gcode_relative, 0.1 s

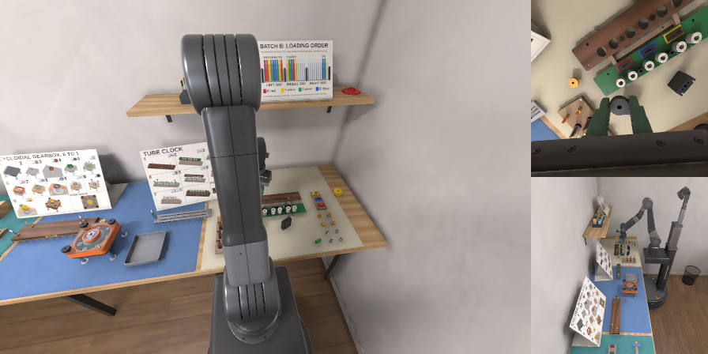R 448 -58 161, 0 0 -100, -46 -89 0, 25. Base. Head -9 41. Camera -86 -13 723, 74 -11 -66, -15 -99 0

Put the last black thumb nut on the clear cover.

G91 G1 X-4.8 Y21.5 Z0.7 A0.0 B0.0 C2.7 S0.5
